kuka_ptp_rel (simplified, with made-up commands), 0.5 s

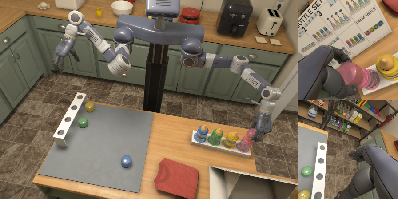R joints -8 108 46 96 -77 -115 -57, 399 -413 405, 0 0 -100, 91 -42 0, 96, tips 15 -12 123, 21 106 124, 4 106 125, -13 107 122, -28 104 102. L joints 87 91 -80 61 101 -69 -27, 452 609 184, -7 0 -100, -100 -1 7, 47, tips 14 -16 124, 23 -78 126, 6 -78 125, -10 -43 56, -22 -41 51. Torso joints 613. Base. Camera 1198 104 1113, -68 -7 -73, -17 98 7

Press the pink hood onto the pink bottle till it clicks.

R: PTP_REL {A1 0.05, A2 0.10, A3 -0.08, A4 0.14, A5 -0.09, A6 -0.12, A7 -0.20}
L: PTP_REL {A1 -6.07, A2 0.17, A3 -3.06, A4 -6.48, A5 -2.09, A6 -3.82, A7 0.03}
L: GRIP(35.0)
L: SET_thumb({thumb_x 1.2, thumb_y 0.1, thumb_z -0.7})
